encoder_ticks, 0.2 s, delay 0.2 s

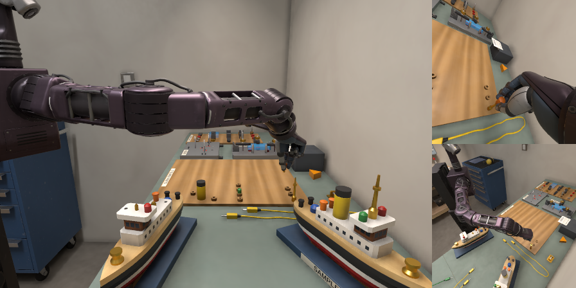R joints 66 85 -66 59 107 -53 -28, 453 -603 123, 6 2 -100, 100 -8 6, 3, tips 11 30 105, 20 47 106, 5 45 104, -8 34 51, -18 34 45. Torso joints 652. Base. Camera -177 -845 357, 77 58 -26, 60 -80 -1
2803,3015,1292,2721,3267,1449,1732,3,11,30,105,20,47,106,5,45,104,-8,34,51,-18,34,45,652,0,0,2048

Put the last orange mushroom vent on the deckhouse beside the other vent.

2804,3193,1219,2864,3449,1433,1570,0,13,38,103,18,40,103,5,44,104,-9,35,49,-18,35,44,652,0,0,2048
